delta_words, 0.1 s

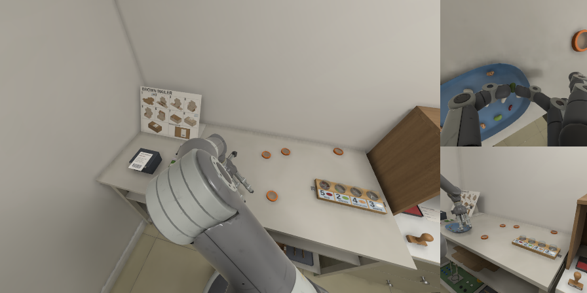R 46 722 419, 26 97 0, 70 -19 -69, 6, tips 0 -18 158, 30 113 166, 0 12 161, -30 111 167. Base. Camera 764, 0 73 68, 100 0 0

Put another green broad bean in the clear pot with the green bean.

R up 3 tipaway 0 close 6t500502499i500498502m500497498r500498501 B500500500
